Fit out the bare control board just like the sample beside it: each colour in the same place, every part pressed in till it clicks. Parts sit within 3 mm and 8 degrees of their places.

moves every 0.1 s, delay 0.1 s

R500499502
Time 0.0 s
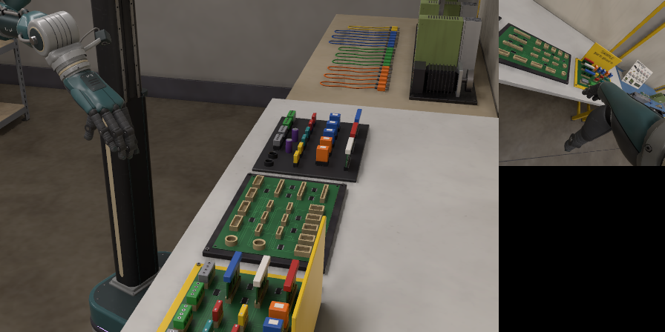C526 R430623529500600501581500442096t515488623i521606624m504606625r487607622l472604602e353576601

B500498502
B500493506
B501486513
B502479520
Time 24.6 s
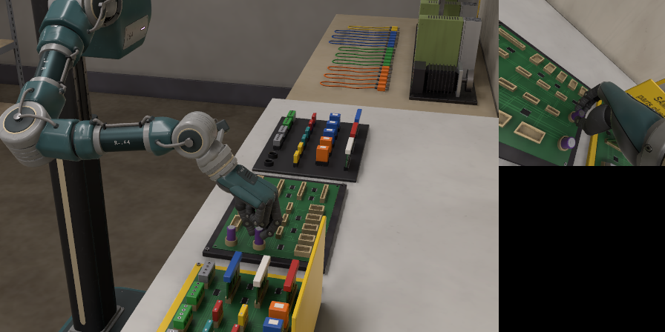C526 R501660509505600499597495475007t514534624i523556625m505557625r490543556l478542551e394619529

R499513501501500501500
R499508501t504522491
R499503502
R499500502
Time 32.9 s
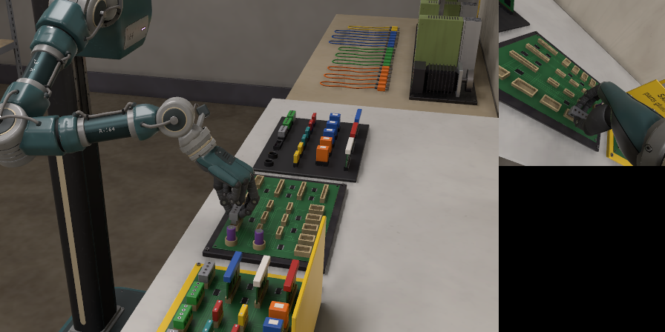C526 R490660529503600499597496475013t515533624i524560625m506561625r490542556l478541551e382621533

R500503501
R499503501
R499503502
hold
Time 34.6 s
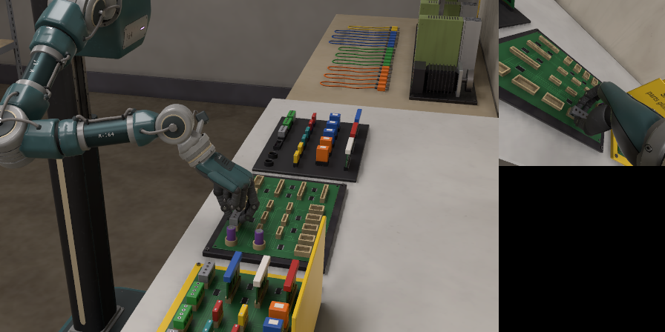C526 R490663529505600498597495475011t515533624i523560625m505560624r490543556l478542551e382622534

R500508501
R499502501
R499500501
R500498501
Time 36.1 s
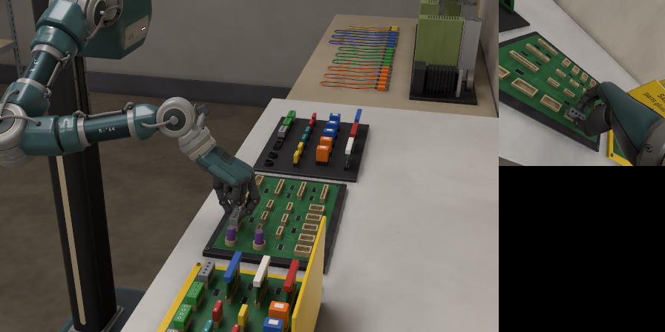C526 R490659529503600498597496475017t515531624i523562625m505563624r490543556l478542551e382620533

R505498523r500498506l500499504
R508500537m501506500r500499504l501498506
R511500547t500498500r500497504
R513499552r500498503l501499502
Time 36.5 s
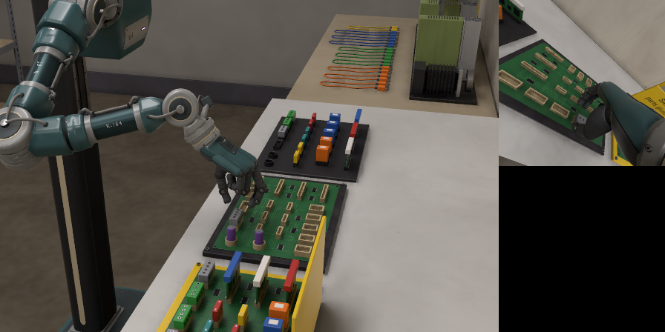C526 R492658536503600499597496475037t515521625i523572626m506573625r490542560l478541554e386623534

R513499553r500499503l500500502
R512499553501500501500
R512500552r500500502
R512500552r500501502l501500501
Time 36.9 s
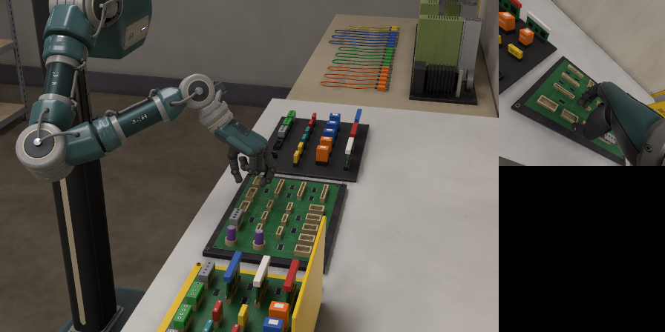C526 R498657561503600499597497475038t515520625i523573626m506574625r490540564l478540559e398634540

R512500553
R512499553
R513499552500500501500
R513500552
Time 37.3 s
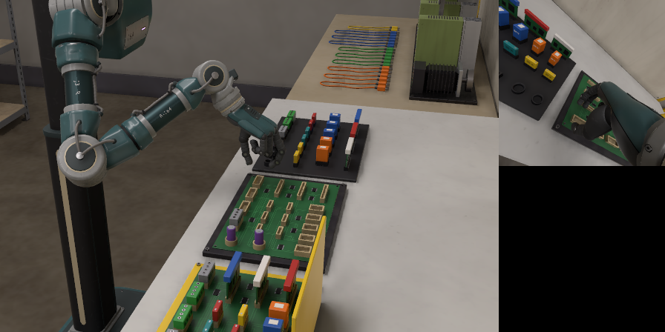C526 R503658580503600499597497475039t515520625i523573626m506574625r490540566l479540559e413644552

R512500553l500499500
R512500553501500500500
R512499552e530506534
R512499552e530503534
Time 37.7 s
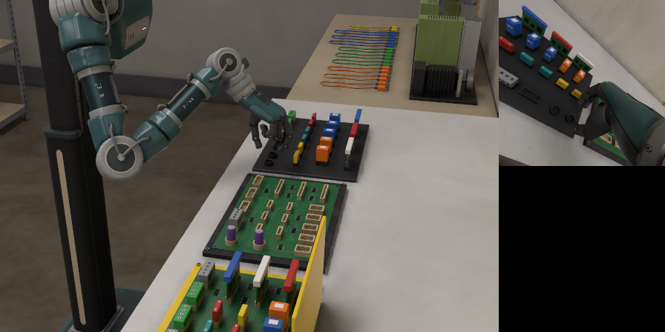C526 R510658606501600500597498475039t515520625i523573626m506574625r490540566l479539560e428650567

R513500552e528501537
R513500553500500501500e526499539
R512499553e524497539
R512499552e522496539
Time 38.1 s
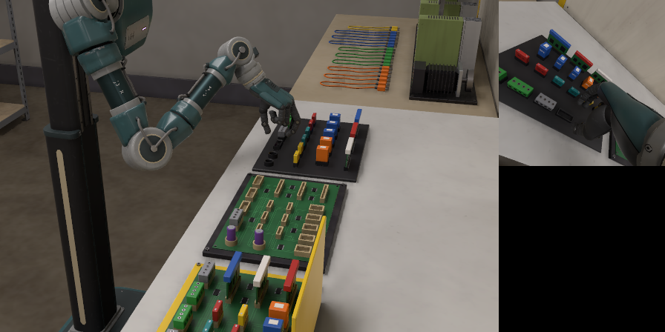C526 R516657628501600500597499475039t515520625i523573626m506574625r490540566l479539560e440650583

R512500551e524491533
R511500547501500500500e528485521
R509499540e528482513
R505501526e520486507
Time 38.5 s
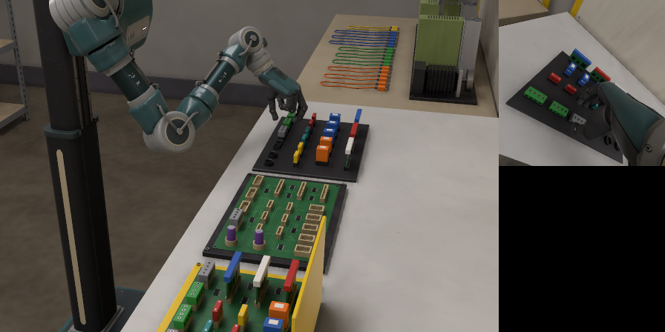C526 R521657650500600500597500474039t515520625i523573626m506574625r490540566l479539560e451646597

R502503514e510492502
R500503505e504497500
hold
hold
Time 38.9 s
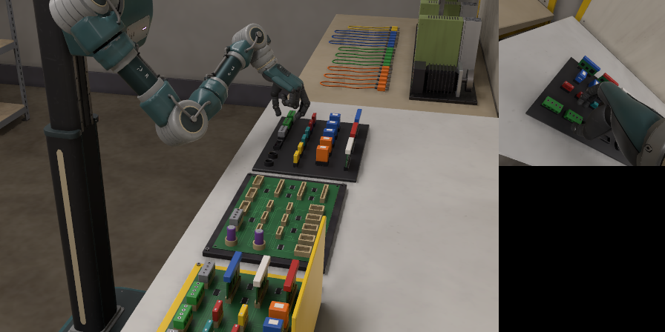C526 R523658657500600500597500474039t515520625i523573626m506574625r490540566l479539560e457642599

hold
hold
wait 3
R499500499
hold
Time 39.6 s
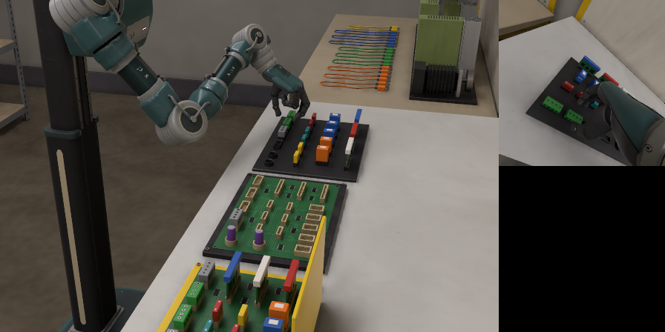C526 R523658657500600500597500475039t515520625i523573626m506574625r490540566l479539560e456642599

hold
R499499501
R499503501t500506500i500495500m500496501e502498498
R498510502e504496493
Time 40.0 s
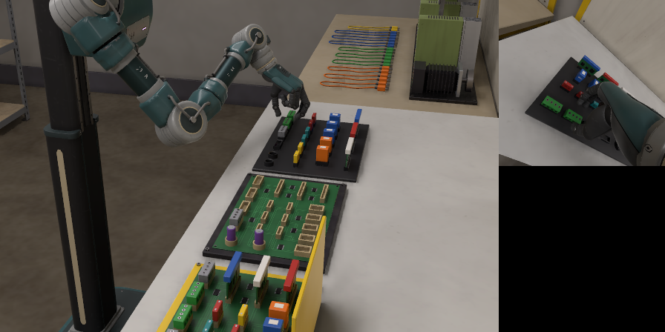C526 R523658657500600500597500475038t515520625i523573626m506574625r490540566l479539560e456642598

R498514501t500506500i500494500m500495500e504496490
R499512501t500505500i500494500m500494500e504496492
R499508500t500505500i500494500m500494500e503497495
Rt500505500i500494500m500494500
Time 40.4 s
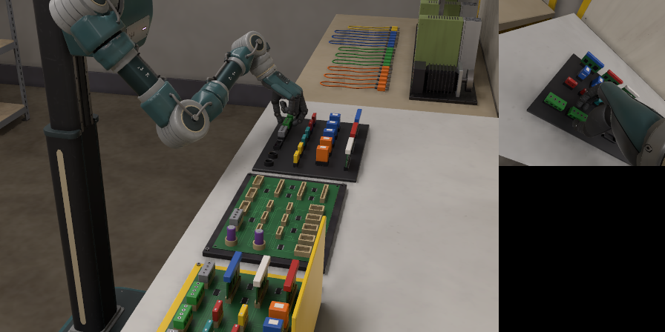C526 R523664657500600500597500474024t515528625i523565626m506567626r490540566l479539560e458641595

R499501501t500505500i500494500m500494500
R499500501500500500500t500505500i500494500m500494500
Rt500500499i500499500m500494500
R499500501t500505499i500497499m500498499
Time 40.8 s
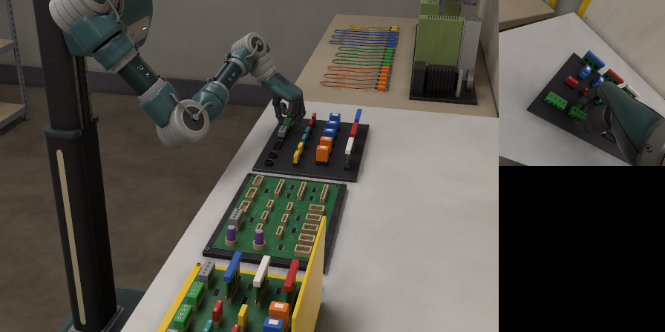C526 R523664657500600500597500474015t515531625i524560626m507561626r490540566l479539560e458641594

R499497501t501512496i499494497m499496497r500500498l500501498e504496499
R499491501t502519494i499491497m499494496r500500497l501500497e508493497
R499480499t502519494i498491497m499492496l501501497e510492497
R498470494r500500497l501501497e510491498
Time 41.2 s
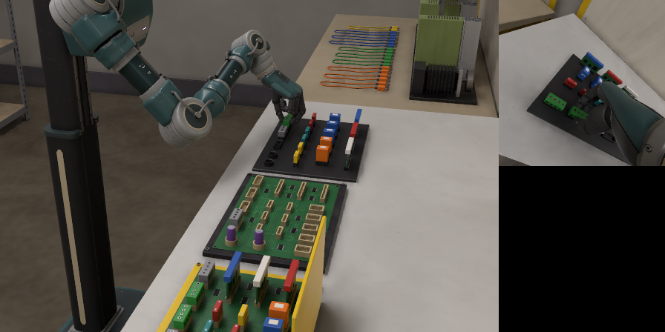C526 R522662657500600500597500474013t515532624i524560626m506561625r490540564l479539557e459639594

R495468485i498490497r500500497e507492491
R491475471l500500498
R489485459r500500497l500500498
R487494452
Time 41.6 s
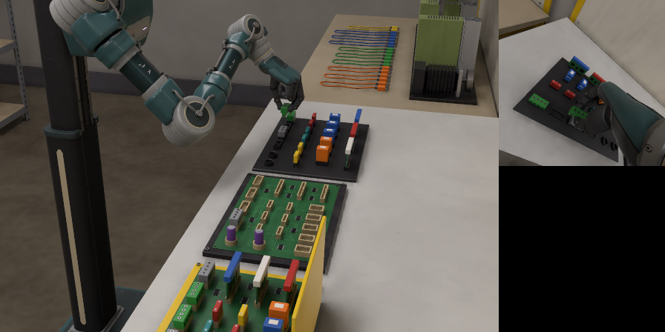C526 R520650648500600500597500474013t515532624i523560626m506560625r490540561l479540555e461637589

R486499448r500501497l500501498
R486500448e476499454
R486500449e474496454
R486500449r500501498l500501498
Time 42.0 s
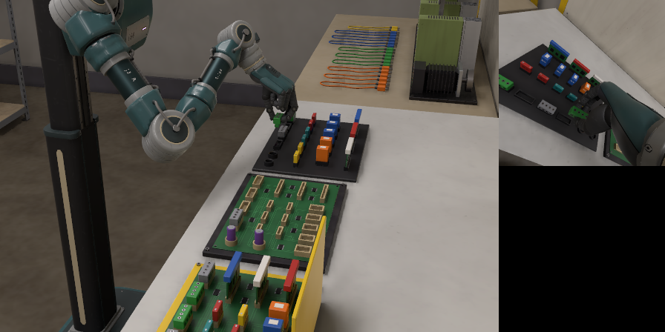C526 R514649625500600500597500474013t515532624i523560626m506560625r490541558l478541552e452638570

R486500449
R487500449
R487499449t501518494r499501499
R486499449e461482460
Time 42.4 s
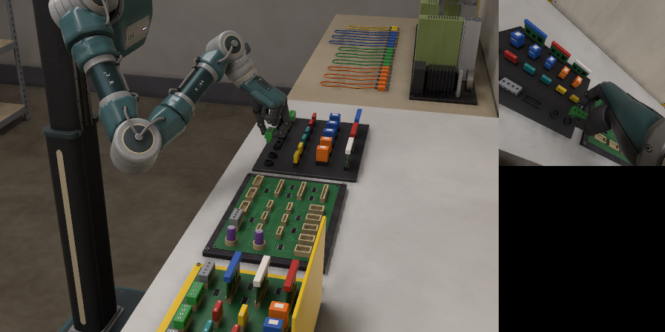C526 R509649605500600501597500474013t515532624i523560626m506560625r490542556l478542551e438636552

R486499449e459478461
R486500449e456480469
R487500449e455479473
R487500449
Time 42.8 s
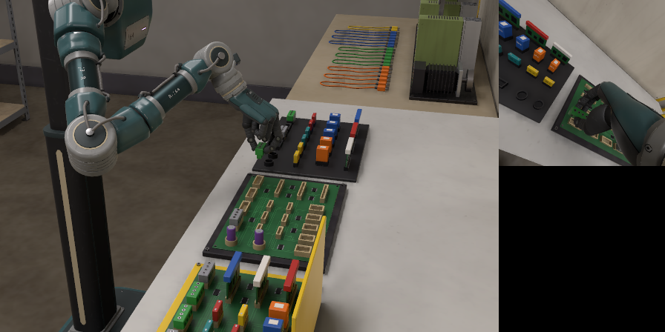C526 R503649579500600501597500474013t514532624i523560626m506560625r489542556l478542551e420628536

R487501449
R486503449
R487510452
R489518458
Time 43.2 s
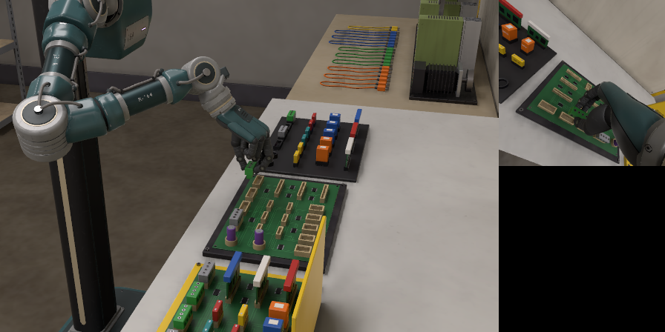C526 R497651556500600501597500474013t514532624i523560626m506560625r489543556l478542551e401614526

R491521468
R494516481
R497510492
hold
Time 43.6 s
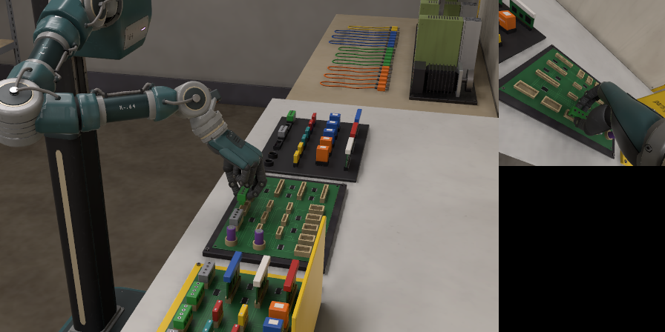C526 R494659544500600501597500474013t514532624i523560626m506560625r489543556l478542551e392605523

hold
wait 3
R500499502
R500499503
hold
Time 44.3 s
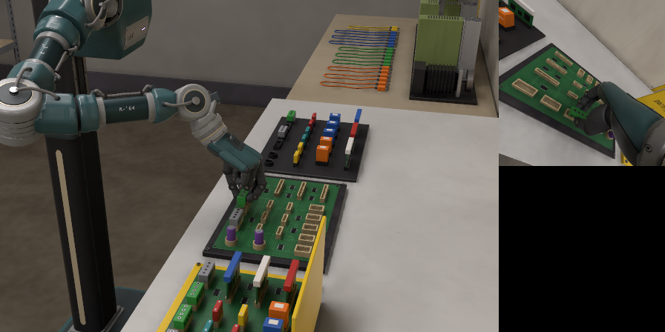C526 R494659544500600501597500474013t514532624i523560626m506560625r489543556l478542551e392605523

hold
hold
R499500500502501498500
R499501499503502497500
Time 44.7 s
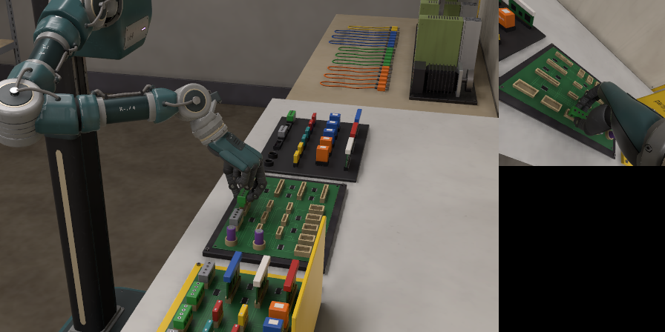C526 R494659544500600501597500474013t514532624i523560626m506560625r489543556l478542551e392605523

R499502500502502498500
R500502501
R500503501
R500504501
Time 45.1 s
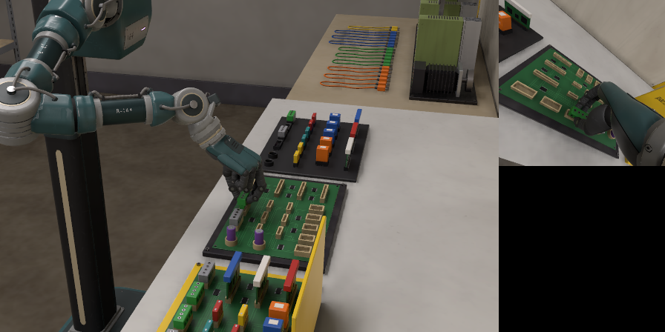C526 R494660544503600504596498472013t514532624i523560626m506560625r489543556l478542551e390604523

R499504502
R499503502
Rt503517494i499489496m500493497r500501500
hold
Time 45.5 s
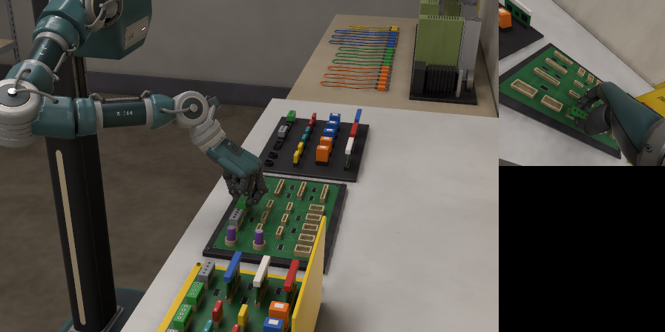C526 R494662544503600504596498472013t514532624i523560626m506560625r489543556l478542551e390605523

hold
R499500501t503526490i497485494m500489495l500500501
R499501501t505534485i496482492m499485493
Ri496481492
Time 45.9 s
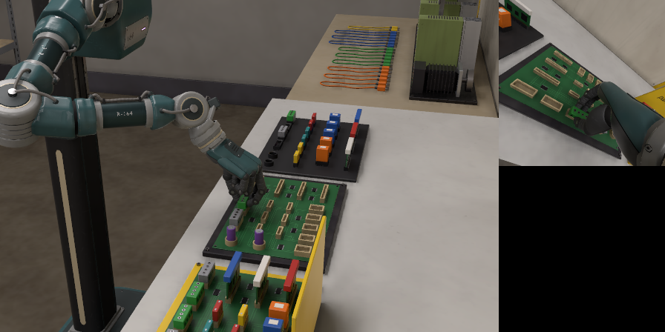C526 R494662544503600503596498472012t515532624i524559626m507560625r490543556l478542551e390605523

R499502502m499484493l501500500
R500503501t505534484
R500504501
R499509501
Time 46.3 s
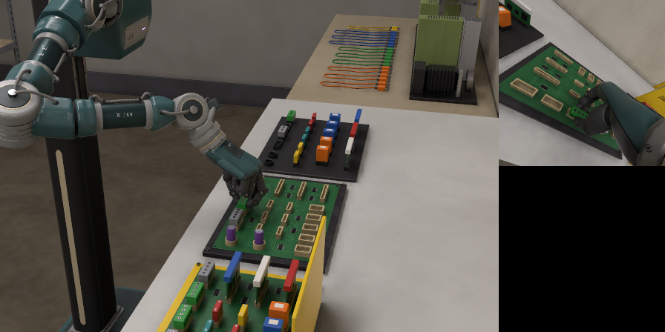C526 R494663544503600503596498472012t514533624i523559626m507560625r490543556l478542551e390606523

R499513501
R499513501
hold
R499507501
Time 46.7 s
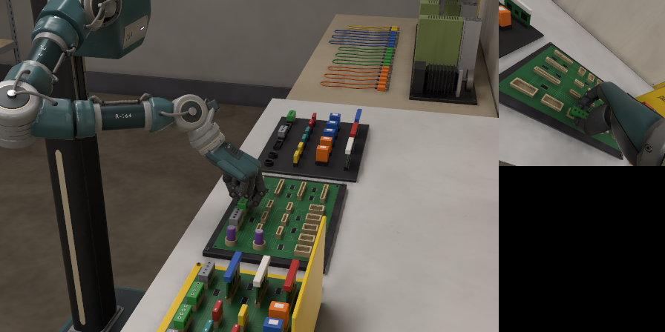C526 R494663544504600503596497472011t514533624i523559625m508560625r490543556l478542551e390607524

R499501501
R499499501
R499497502i498482492m498484491
R499497502
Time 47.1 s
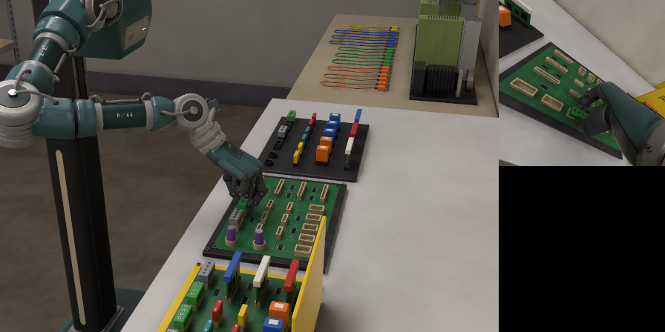C526 R494663544503600504596498472012t515533624i523559626m508560625r490543556l478542551e390606523

hold
hold
R500498502t503527489i497486495m498488494
Rt501509497i499495498m499496498
R499493502t500499500i500501500m500501500
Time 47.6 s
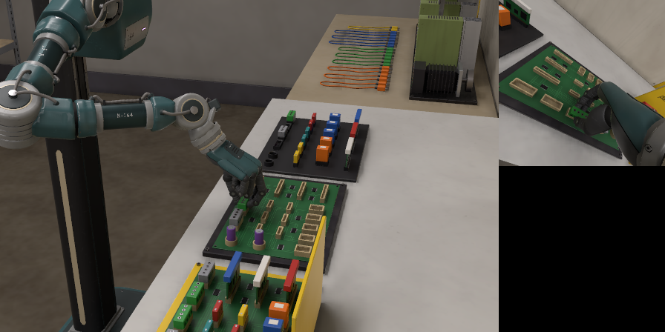C526 R494663544503600503596498472012t515533624i525559626m508560625r490543556l478542551e390606523

R499487502t500499500i500501500m500501500
R500483502t500498500i500501500m500501500
R500485504t500498500i500502500m500502500
R502491512t500494500i500507500m500507500r500500503l500500502
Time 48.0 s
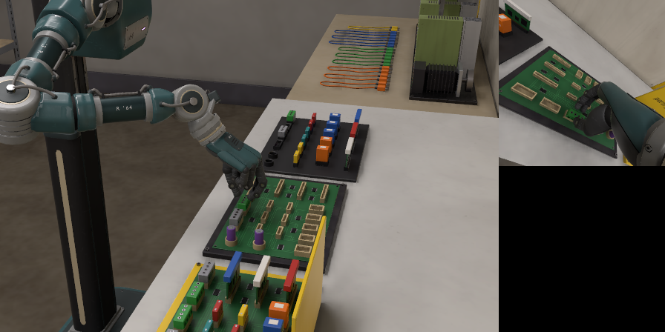C526 R494658544503600503596498472016t515531624i525561626m508562625r490543556l478542551e390604522

R505497523t500489500i499512500m499511500r500498506l501498505
R508500537r500499503l500499503
R511500546m499506500r500498505l501498505
R512500551t500498500m499502500r500498504
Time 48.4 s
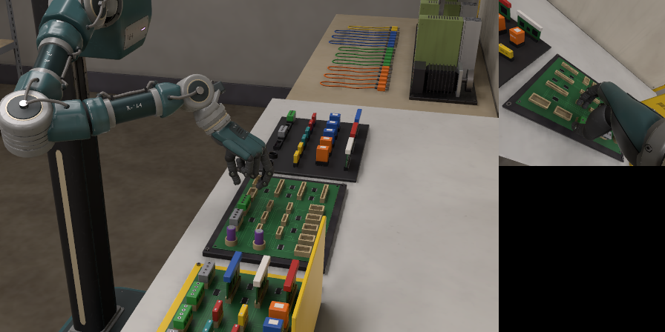C526 R497656556503600504596498472037t515521624i524573626m507573625r490542561l478541555e395611525

R512499552499499501500
R512499553r500500502l500500502e538531523
R512500553r500500502
R512500552
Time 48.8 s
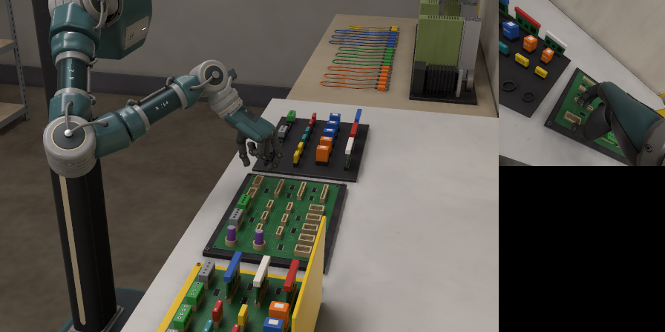C526 R503656578502600503596499473039t515520624i524574626m507574625r490540565l479539559e410627534

R512500552
R512500552
R512500553499499500500
R513499553e537511537
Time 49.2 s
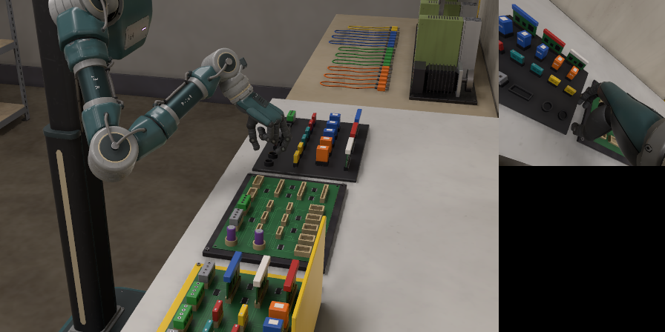C526 R508656600502600503596499473039t515520624i524574626m506574625r490540566l478539559e427638549

R513499552499500501500e535508538
R512500552e532506539
R511500552
R512499552
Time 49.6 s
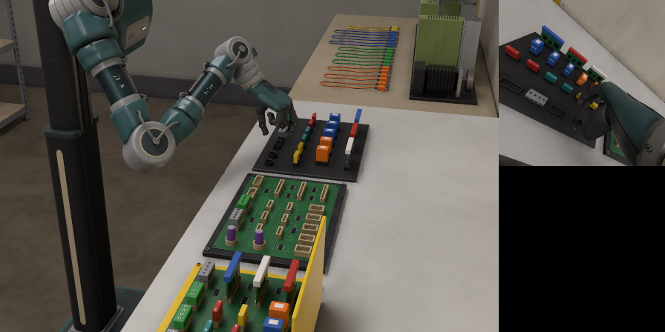C526 R514656623501600501596500473039t515520624i524574626m507574625r490540566l478539559e442643566

R512500552
R512500553500499500500
R512500552e523494542
R512499552499500500500e526486537
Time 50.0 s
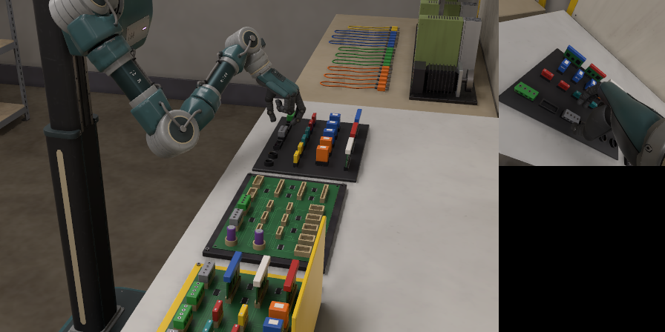C526 R520657645500600501597500474039t515520624i524574626m506574625r490540566l478539559e453643585

R512499551499500500500e531477530
R511500547e530473524
R509501539e525475520
R505503526e516483513
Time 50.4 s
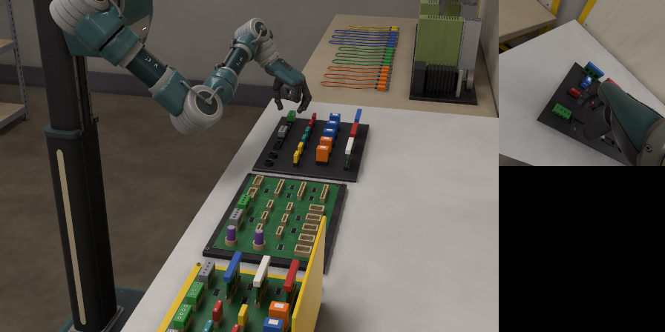C526 R525657666500600499597500474039t515520624i524574626m507574625r490540566l478539559e465634599

R502506514e508491506
hold
R499501501
hold
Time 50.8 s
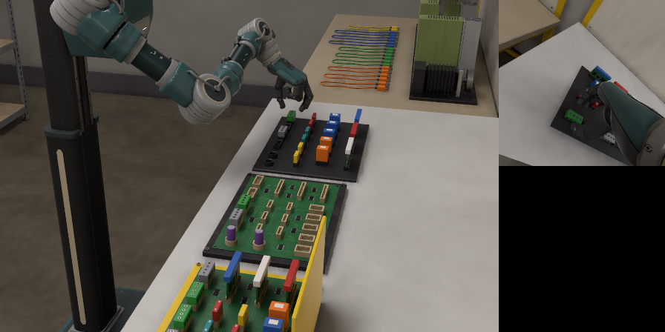C526 R526658671500600500597500474039t515520624i524574626m506574625r490540566l478539559e470629603

hold
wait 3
R499500499
hold
hold
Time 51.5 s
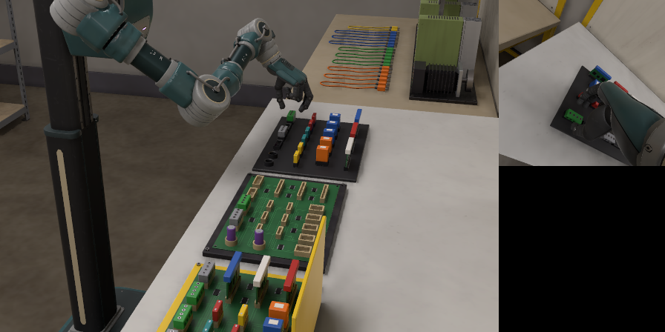C526 R526659671500600500597500474039t515520624i524574626m506574625r490540566l478539559e470630603

hold
R499506501t500505500i500493500m500495500e503497497
R498513501e505494494
R499513500i500493500m500495500e504494494
R499510500t500504500i500493500m500495500e503496496
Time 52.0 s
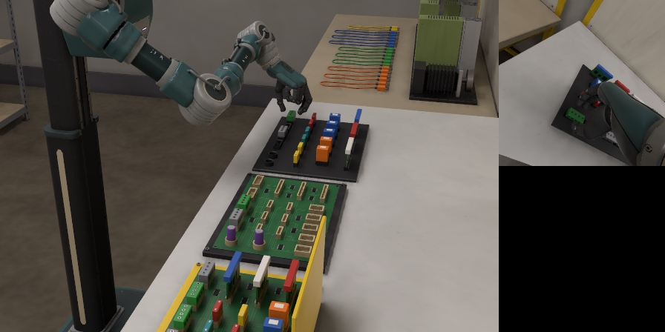C526 R526662671500600500597500474031t515523624i524569626m506570625r490540566l478539559e471628601

R499506500i500493500m500495500
Rt500504500i500493499m500495500
Rt500504500i500493499m500495500
Rt500504500i500494500m500495500
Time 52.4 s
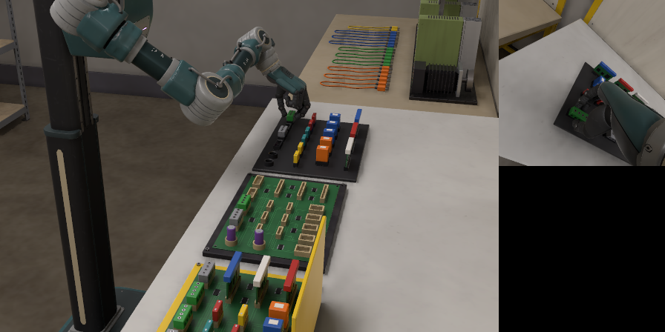C526 R526664671500600500597500474021t515527624i524561626m506564625r490540566l478539559e471628600

Rt500499500i499500500m500495500
R499499500t500499500m500494500
R498494500i499500499m500494500e506492498
R498486500t500508498i500494498m500497498r500500499e512483495
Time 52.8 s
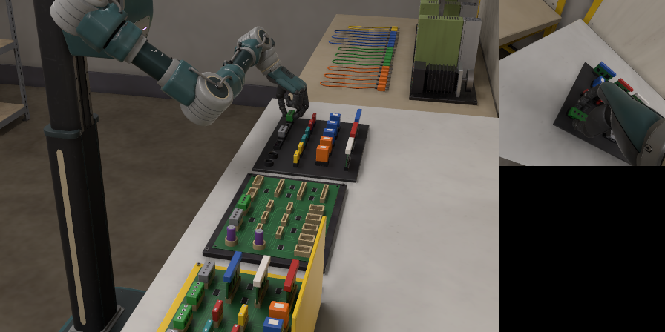C526 R526664671500600500597500474017t515527624i524559626m507559626r490540566l478539559e471628600

R498475497t501514497i499490498m499495496r500500497l500500498e517474491
R496467491t502519495i498489497m499493495l501500497e519468485
R494471478r500500497e516467472
R491480465i499495498m500496498r500500497l501501498e506478461
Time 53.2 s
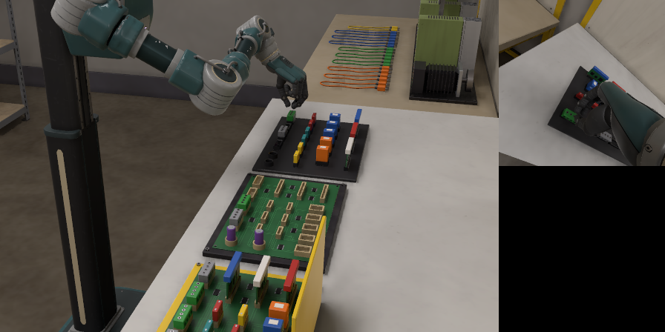C526 R526655669501600500597499474000t516539622i522551624m506554623r490540564l478539558e478617596

R488489454t499495503i501500502m501501503r500500503l500500503e495492454
R487496449t499496503e487500451
R489499458t499498503m500500503l500499503e486501459
R494500480t500503501m500498501
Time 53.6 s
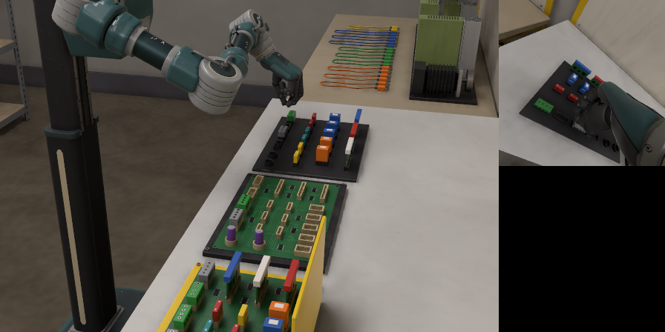C526 R522649654501600500597499474000t515539623i523551625m506552624r490540564l479540558e477612577

Rt500505500
Rt501506498i500497499m500498499
R500500503500500500500t501506498m500498499r500500499l500500499
R501499508t500497499i501505500m500505500
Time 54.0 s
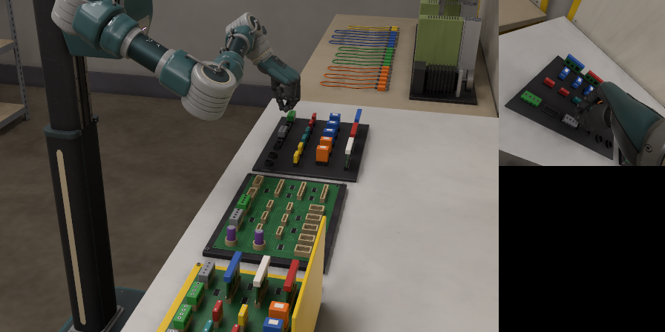C526 R520649646500600500597500474000t515541625i523551626m507551626r490540566l479539560e475612572

R504500519t500485500i501517500m501515500r500501500l501500500
R508502536t500479500i501520500m500518500r500500501l500500501
R510507547i500517500m499518500e512500543
R510515548499500500500i499510500e513492543
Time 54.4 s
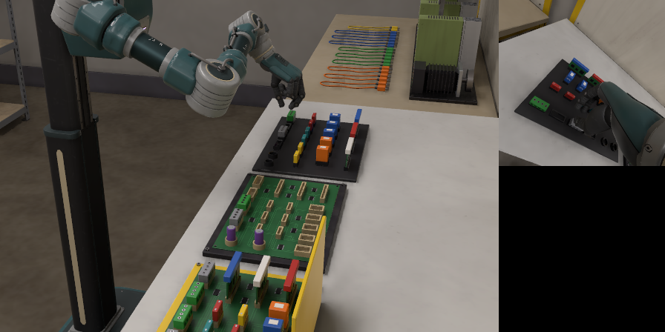C526 R522649653500600501597500474019t515529624i525564626m507564625r490540566l479539559e477613580

R508520540e510492537
R505518526m500501500e504498525
R502513513
R500506504
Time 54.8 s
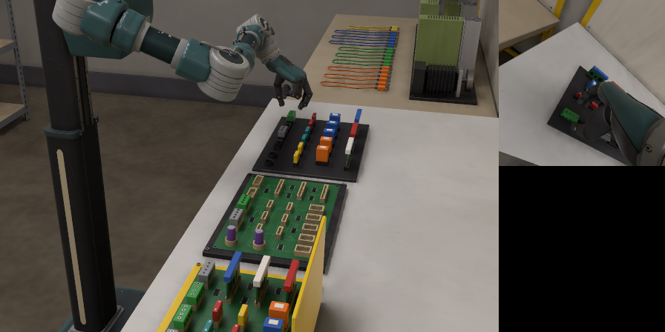C526 R526657671500600499597500474039t515520624i524574626m506574625r490540566l478539560e481611596

hold
hold
R499506500t500504500i500495500m500496500
R500513499i500494500m500495500
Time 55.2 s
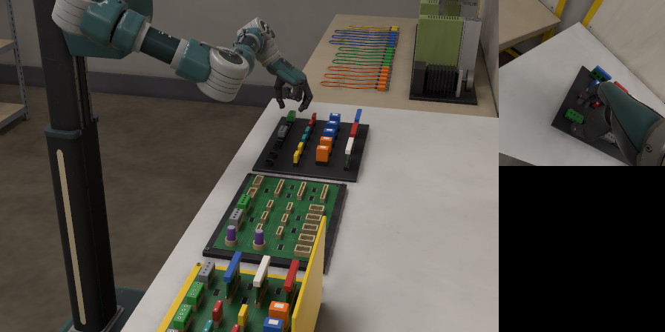C526 R526659671500600500597500474039t515520624i524574626m506574625r490540566l478539560e481611597

R499514499t500504500i500494500m500495500
R499511500t500504500i500494500m500495500
Ri500494500m500495500
Rt500503500i500494500m500495500
